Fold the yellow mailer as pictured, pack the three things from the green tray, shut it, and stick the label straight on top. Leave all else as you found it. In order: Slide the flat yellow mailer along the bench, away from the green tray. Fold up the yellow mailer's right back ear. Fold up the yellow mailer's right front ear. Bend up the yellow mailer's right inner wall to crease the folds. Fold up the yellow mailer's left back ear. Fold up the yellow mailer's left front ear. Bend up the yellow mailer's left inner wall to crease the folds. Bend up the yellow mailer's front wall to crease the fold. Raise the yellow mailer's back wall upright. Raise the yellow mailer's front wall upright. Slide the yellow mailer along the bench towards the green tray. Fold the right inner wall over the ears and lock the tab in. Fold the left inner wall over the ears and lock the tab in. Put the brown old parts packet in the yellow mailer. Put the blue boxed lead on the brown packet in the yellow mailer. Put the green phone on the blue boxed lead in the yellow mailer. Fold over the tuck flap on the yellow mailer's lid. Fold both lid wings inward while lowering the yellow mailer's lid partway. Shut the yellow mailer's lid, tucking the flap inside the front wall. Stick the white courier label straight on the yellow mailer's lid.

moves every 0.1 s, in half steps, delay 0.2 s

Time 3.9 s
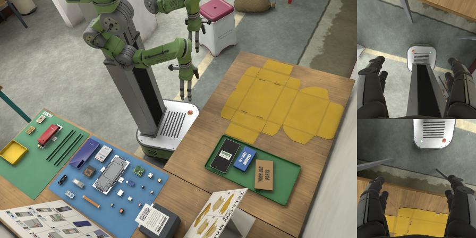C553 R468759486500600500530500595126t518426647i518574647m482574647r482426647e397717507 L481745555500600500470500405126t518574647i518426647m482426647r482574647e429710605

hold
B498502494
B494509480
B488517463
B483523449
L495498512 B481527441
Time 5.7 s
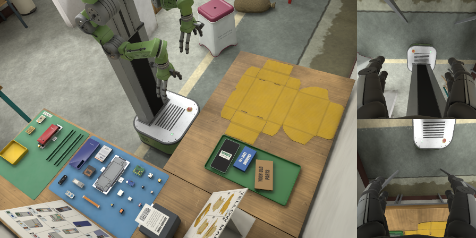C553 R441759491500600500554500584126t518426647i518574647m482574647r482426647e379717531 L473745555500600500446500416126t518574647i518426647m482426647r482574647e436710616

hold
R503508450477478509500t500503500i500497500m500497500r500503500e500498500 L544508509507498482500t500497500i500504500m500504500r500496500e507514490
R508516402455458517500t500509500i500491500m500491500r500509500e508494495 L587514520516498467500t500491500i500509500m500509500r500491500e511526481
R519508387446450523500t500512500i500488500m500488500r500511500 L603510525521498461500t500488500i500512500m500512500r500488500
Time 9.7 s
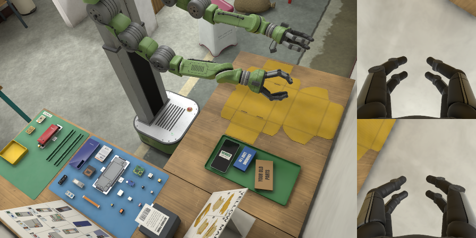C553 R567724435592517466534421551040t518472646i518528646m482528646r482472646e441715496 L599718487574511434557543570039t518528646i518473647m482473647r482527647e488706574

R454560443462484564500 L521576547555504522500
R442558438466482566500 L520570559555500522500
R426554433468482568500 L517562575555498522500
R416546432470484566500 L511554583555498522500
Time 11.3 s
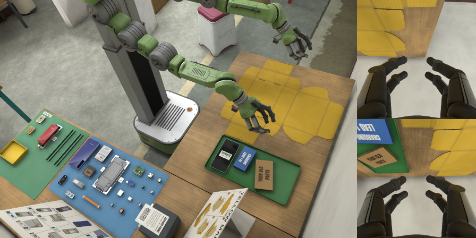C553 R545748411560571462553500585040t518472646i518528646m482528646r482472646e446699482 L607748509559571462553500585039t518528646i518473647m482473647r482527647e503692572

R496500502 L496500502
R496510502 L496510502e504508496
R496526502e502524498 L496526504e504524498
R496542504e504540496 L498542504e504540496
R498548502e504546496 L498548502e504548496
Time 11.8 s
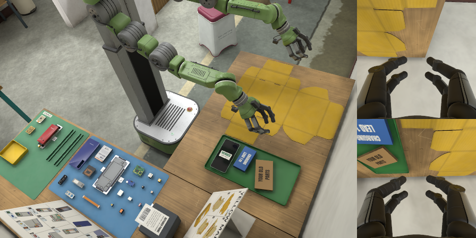C553 R545749411560571462553500585040t518472646i518528646m482528646r482472646e446700482 L607749509559571462553500585039t518528646i518473647m482473647r482527647e503693572

R500550502e504542496 L498550502e504546496
R498546502e504538496 L496546502e504542496
R496534504e504538498 L496536502e504540496
R496518504e502522498 L496520502e504526496
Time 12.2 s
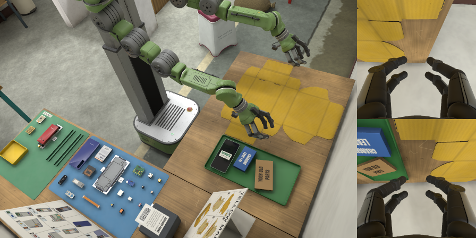C553 R545760411560571463553500585040t518472646i518528646m482528646r482472646e446711482 L607760509559571462553500585039t518528646i518473647m482473647r482527647e504703572

Le504504496
L496496504
hold
R496500502
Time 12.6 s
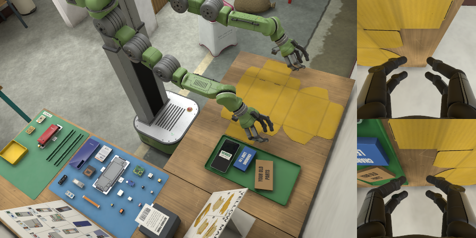C553 R546765411560571462553500585040t518472646i518528646m482528646r482472646e446717482 L607765508560571462553500585039t518528646i518473647m482473647r482527647e503709572

hold
R496510504 L496510504
R497530508 L492530507
R497544512 L489544509502498500500
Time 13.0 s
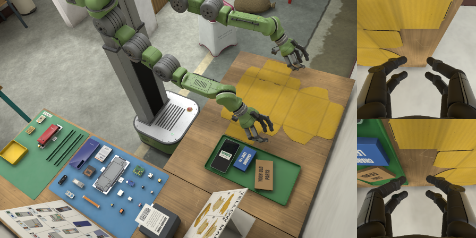C553 R545766411560571462553500585040t518472646i518528646m482528646r482472646e446717482 L607766509559571462553500585039t518528646i518473647m482473647r482527647e503709572

R497542510500500498500 L490542507
R493536510 L490532505500500498500
R491524509 L488524503
R489514513 L482516505
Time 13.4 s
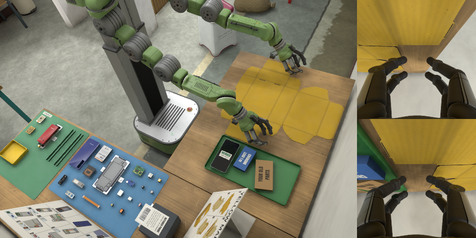C553 R546775412560571463553500585040t518472646i518528646m482528646r482472646e446717482 L606775510560571463553500585039t518528646i518473647m482473647r482527647e503712572

R483506519 L476506506
R472506528 L465504514500500502500
R460506533502500504500 L458504525502500504500
R454506535504500506500 L454504533504500506500i500498500
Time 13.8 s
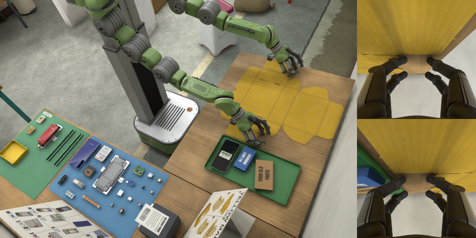C553 R542777416561570462553500585040t518472646i518528646m482528646r482472646e442725486 L601777511560571463553500585039t518528646i518473646m482473647r482527647e498718574

R452506535503500508500 L452504535506500506500
R450506535505500510500 L454504533505500508500
R452506533509500513500i500501501 L456504533509500513500i500499501
R454506531511500517500 L456504533511502517500
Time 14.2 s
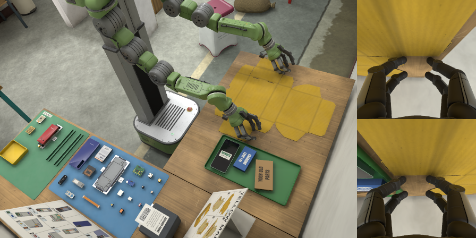C553 R534777422558573464553500585040t518472646i518528646m482528646r482472646e436733490 L593777517557574465553500585040t518528646i518472646m482473647r482527647e491723578

R454506531511500519500 L456506531513502519500
R454506533511500521500 L456506531513500519500
R452508533513500521500 L454506533513500519500
R452508533513500521500 L454506535513500521500
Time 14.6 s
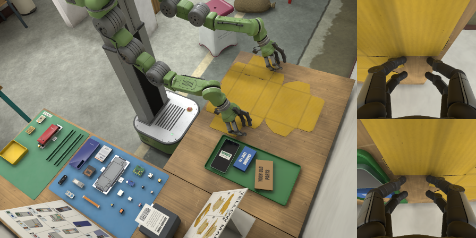C553 R524777429549582469554500584040t518472646i518528647m482528646r482472646e432736493 L583777524548582470553500585040t518528646i518472647m482473647r482527647e487724582

R452508531513500521500 L454508533513500521500
R452508533513500521500 L456508533513502519500
R452508533511500521500 L454508533513502517500
R454508531509500517500 L456506531509500515500
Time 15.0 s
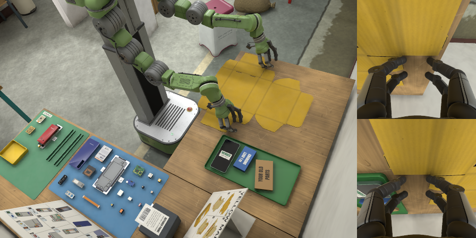C553 R515778436537590477554499584040t518472646i518528647m482528646r482472646e430736495 L574778531537590477553500585040t518528646i518472647m482473647r482527647e484722584

R460508527i500502501 L462506528505500508500
R467506522e479520513 L471506522
R475506516e483518511 L477506517
R486502507e492508503 L487500511
